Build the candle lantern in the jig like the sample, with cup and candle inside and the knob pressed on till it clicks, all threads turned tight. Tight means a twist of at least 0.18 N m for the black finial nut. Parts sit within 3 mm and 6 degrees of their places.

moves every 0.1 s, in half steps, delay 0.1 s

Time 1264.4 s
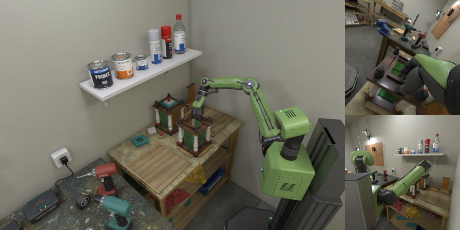C536 R533710536506599486432494427022t515527624i524564625m506565625r490540566e606654529

R500468500t500501500e500466502
R500456500t501502500e500456500
R500456498t501502499e500456500
R500468500e500466500
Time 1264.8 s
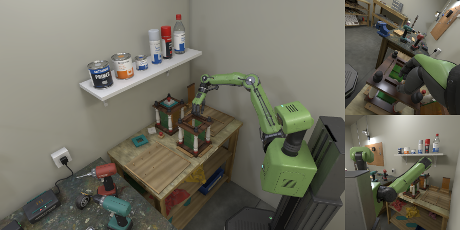C536 R533703536506599486432494427022t515527625i524564625m506565625r490540566e606648529

R500484500e500482500
hold
hold
hold
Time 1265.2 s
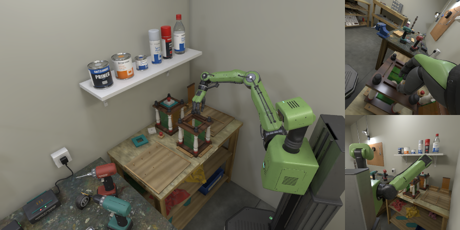C536 R533700536506599486432494427021t515528624i524564625m506565625r490540566e606643529

hold
R496486498502500506500t500498500i500503500m500503500
R490470497507498514500
R484446493513496521500
R479430489517494527500
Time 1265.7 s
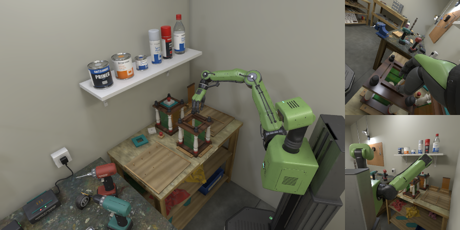C536 R531696536500599489434492426025t515527624i524567625m506567625r490540566e607642529

R479416487522492533500
R483410487522492535500
R489404487522494537500
R493404484522494537500
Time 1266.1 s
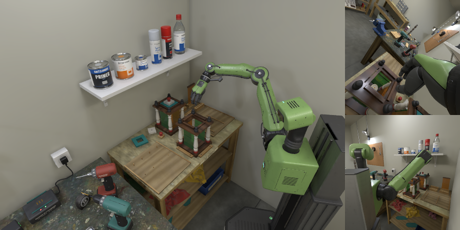C536 R526675534473596506441488420026t515527624i524567625m506568625r490540566e616633523

R497408486522496535500
R499416486520496531500
R501434488517498523500
R504454492511498515500
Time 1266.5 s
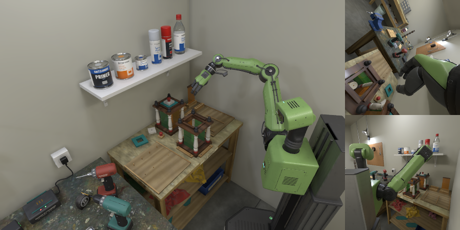C536 R525658532453587518445487417026t515527624i524567625m506568625r490540566e623629519

R502476496
R500494500502500504500
hold
R500502500500500500500
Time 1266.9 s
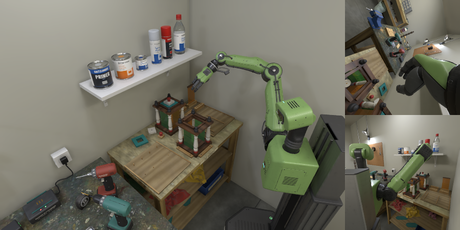C536 R525654531449583521446488417026t515527624i524567625m506568625r490540566e626627517

B500500499
B500500491
B500500477
R502498502 B500500460
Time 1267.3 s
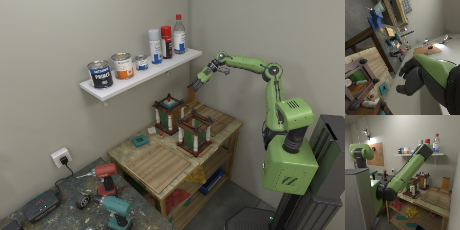C536 R526654533449583522445488417026t515527624i524567625m506568625r490540566e626628518

B500500446
R504498502 B500500436
B500500430
B500500429
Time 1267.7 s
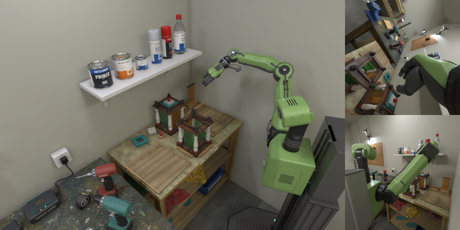C536 R547654549453583529432488427026t515527624i524567625m506568625r490540566e641628517

R500500500500500500500 B500500432
B500500439
B500500449
R498500498 B500500463
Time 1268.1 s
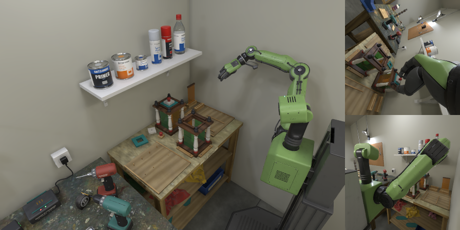C536 R574654563460583538420488442026t515526624i524567625m506568625r490540566e661628514

B500500480
B504500495
R496500498 B515500501
B531500502
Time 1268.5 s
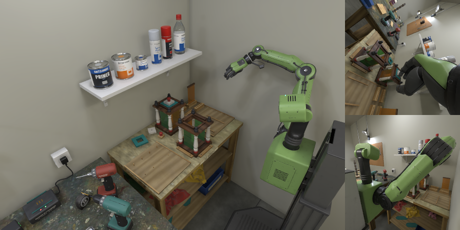C536 R581653566462583540417487446026t515526624i524567625m506568625r490540566e666628513

B545500501
B554500501
B556500501
R500500498 B552500500
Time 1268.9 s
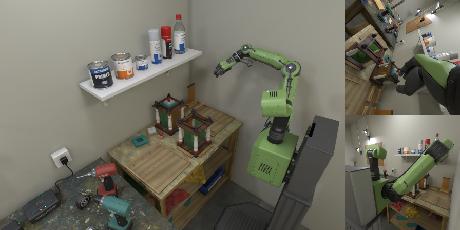C536 R565654577462583540417488446026t515526624i524567625m506568625r490540566e654628522

B543500500
B529500500
B512500501
B501500510
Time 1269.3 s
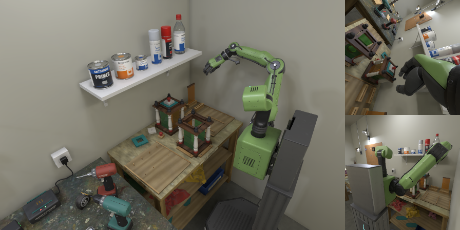C536 R551655587462584539417488446026t515526624i524567625m506568625r490540566e639628533

B498500526
B500500544
R490504500 B500500558
R492504500 B500500566
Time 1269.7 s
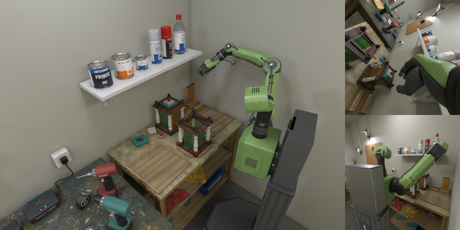C536 R539654581458583536422487439026t515526624i524567625m506568625r490540566e632628535

B500500567
B500500561
B500500550
B500500535
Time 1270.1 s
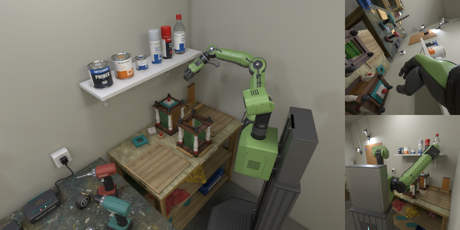C536 R513654566453584528435488425026t515526624i524567625m506568625r490540566e613627538

B501500517
hold
R502498502
hold
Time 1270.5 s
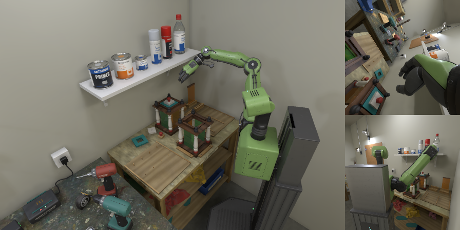C536 R507654562451584526438488422026t515526624i524567625m506568625r490540566e606627539

hold
hold
R501504514500498508500
R502510532499496520500
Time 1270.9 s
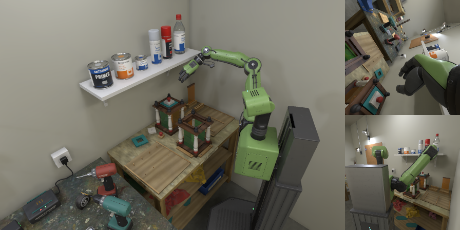C536 R507654563450582526439487422026t515526624i524567625m506568625r490540566e607628540

R505518552500496532500
R503524566500496540500
R502524572500500546500
R500524572502504548500
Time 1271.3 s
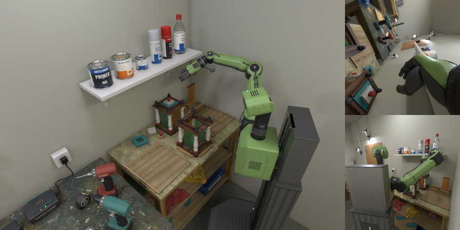C536 R507657574431569524446473421026t515526624i524567625m506568625r490540566e613639549

R498518572504508548500
R498512572506514546500
R500504574506520544500
R502498578504524542500
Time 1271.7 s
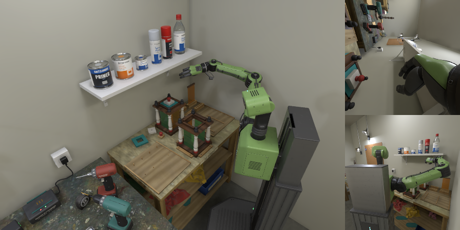C536 R506660592413537533452456424026t515526624i524567625m506568625r490540566e620665562

R504494580504528540500
R508490582504532538500
R510488584504536536500
R514490585502538534500
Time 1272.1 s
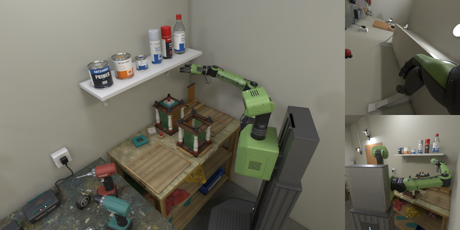C536 R508657608415514551450446432026t515526624i524567625m506568625r490540566e621679565

R518492587497540530500
R520496587495540526500
R524498587493542522500
R526502587491544520500
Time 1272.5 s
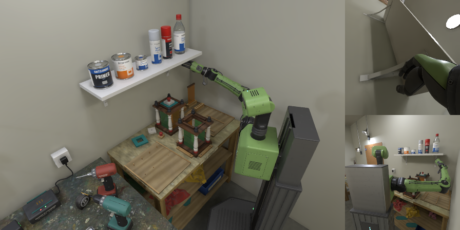C536 R513656627431499573446434448026t515526624i524567625m506568625r490540566e616694567

R526508585487544519500
R526514583483544515500
R526522579479544511500
R524528575476542507500
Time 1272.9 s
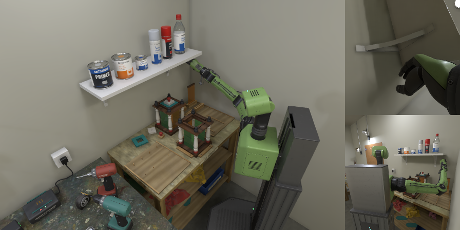C536 R520658646458502591442423475026t515526624i524567625m506568625r490540566e607705567

R519534567472540503500
R515538561468538500500
R511544552464534498500
R508546544462530494500
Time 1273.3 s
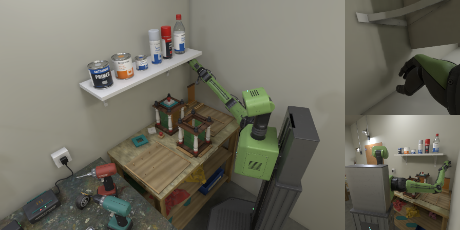C536 R525668661487525596441420513026t515526624i524567625m506568625r490540566e590711566

R504548532459526490500
R501550522457520488500
R498550510455516486500
R500550502455512484500
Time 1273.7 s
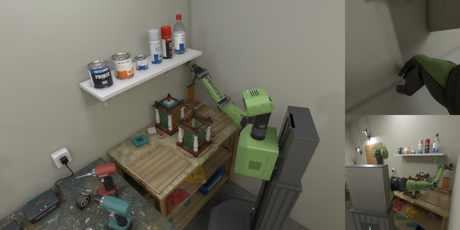C536 R526681666505554584439435545026t515526624i524567625m506568625r490540566e577707564

R502550494453506484500
R501550488453504484500
R501546478453500484500
R500544468455496484500
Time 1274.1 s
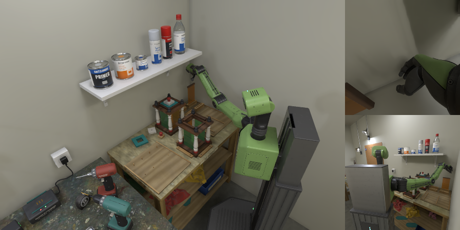C536 R526691663513575565435457563026t515526624i524567625m506568625r490540566e570700563

R498540460457492484500
R496534456459488486500
R496524460465488490500
R496514468476492493500
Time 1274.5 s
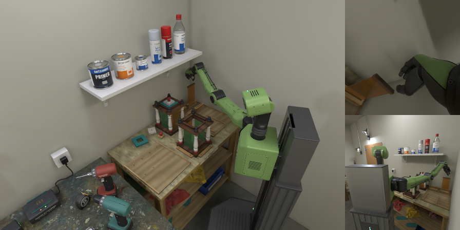C536 R526699654519590540428485568026t515526624i524567625m506568625r490540566e565690562

R497506482488496497500
R500502494496498498500
hold
hold
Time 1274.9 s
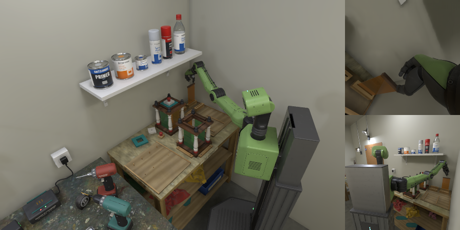C536 R525701651520592533425493566026t515526624i524567625m506568625r490540566e564686561

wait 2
R498500502500498500500
R498500504500496500500
hold
R500498500500498500500
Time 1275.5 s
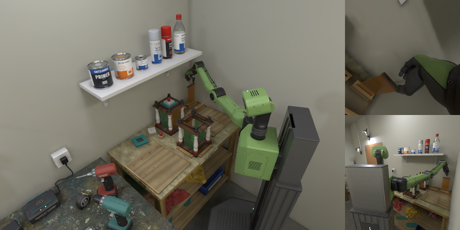C536 R525701651520592533424493565026t515526624i524567625m506568625r490540566e565684561

hold
R500500500
hold
R500510500e500508500
R500526500e500524500
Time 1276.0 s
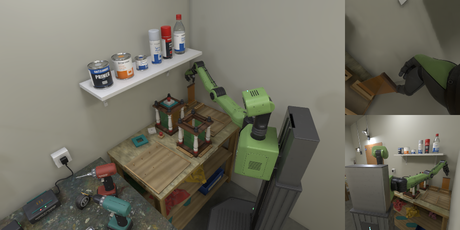C536 R525701652519592534424493564026t515526624i524567625m506568625r490540566e565684561

R500542500e500538500
R500544500e500544500
R500538498e500542500
R502522498e500526500
